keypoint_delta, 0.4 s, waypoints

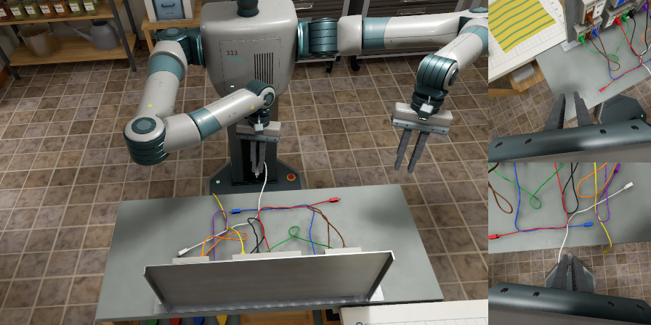R -3 916 741, -5 97 -25, -98 0 18, 11. L 390 776 619, -10 95 -29, -95 0 30, 22. Base. Camera 1002, -4 77 64, 100 5 0

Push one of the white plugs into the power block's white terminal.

R529504522505500503526500490 L500500500 B500500500
